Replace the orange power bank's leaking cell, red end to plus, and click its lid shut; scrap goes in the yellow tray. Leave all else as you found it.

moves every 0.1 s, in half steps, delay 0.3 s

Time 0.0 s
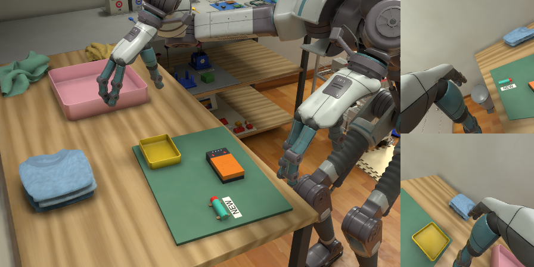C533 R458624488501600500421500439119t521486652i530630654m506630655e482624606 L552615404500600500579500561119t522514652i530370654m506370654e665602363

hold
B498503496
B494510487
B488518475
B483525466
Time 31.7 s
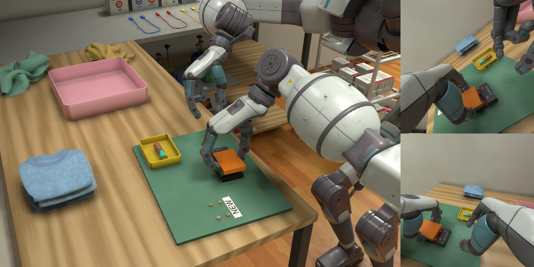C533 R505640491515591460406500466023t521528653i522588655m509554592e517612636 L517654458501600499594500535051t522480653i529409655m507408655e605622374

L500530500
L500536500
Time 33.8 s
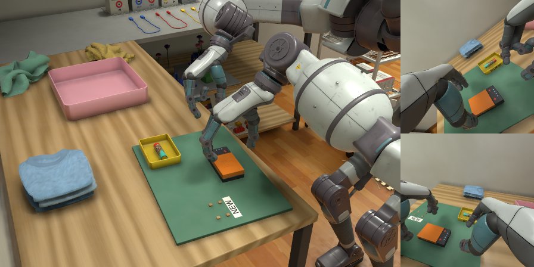C533 R505640491515591460406500466023t521528653i522588655m509554592e517612637 L520643453500600500594500535086t522494653i529389655m506388654e610614369

L507490485
hold
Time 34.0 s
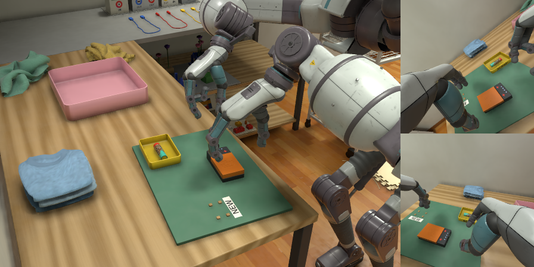C533 R505640490515591460406500466023t521528653i522588655m509554592e517612636 L524638447500600500594500535095t521499653i529384655m506383654e616612366

hold
hold
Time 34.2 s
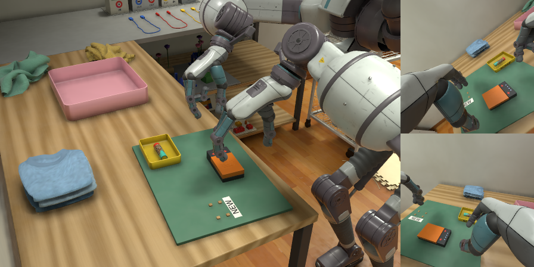C533 R505640491515591460406500466023t521528653i522588655m509554592e517612637 L525635443500600500594500535095t521500653i529385655m506383654e619611364

hold
hold
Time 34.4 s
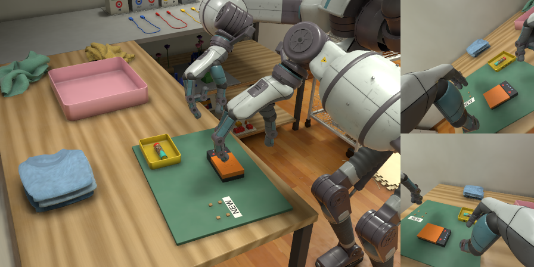C533 R505640491515591460406500466023t521528653i522588655m509554592e517612637 L526635443500600500594500535095t521500653i529385655m506384654e620610364

hold
hold
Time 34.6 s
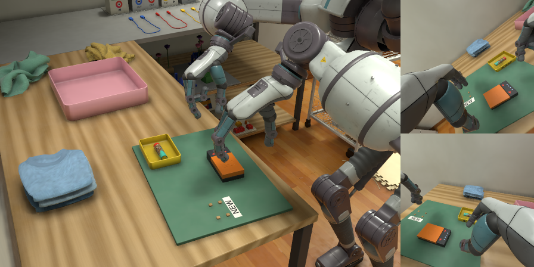C533 R505640491515591460406500466023t521528653i522588655m509554592e517612636 L526635443500600500594500535095t521500653i529385655m506384654e620610364

hold
hold
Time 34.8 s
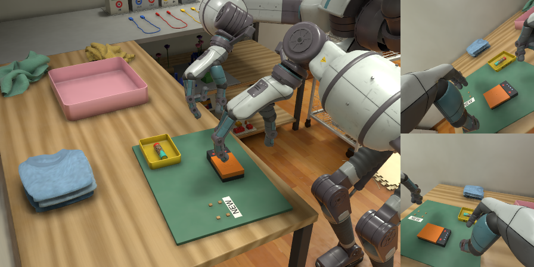C533 R505640491515591460406500466023t521528653i522588655m509554592e517612636 L526635443500600500594500535095t521500653i529385655m506384654e620610364

hold
hold
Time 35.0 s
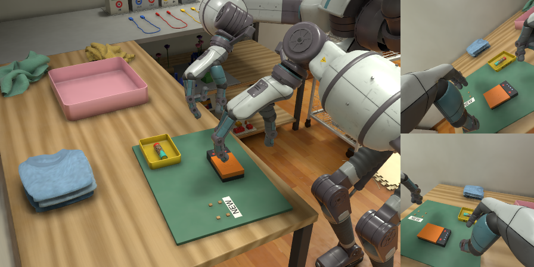C533 R505640491514591460406500466023t521528653i522588655m509554592e517612636 L526635443500600500594500535095t521500653i529385655m506384654e620610364

done
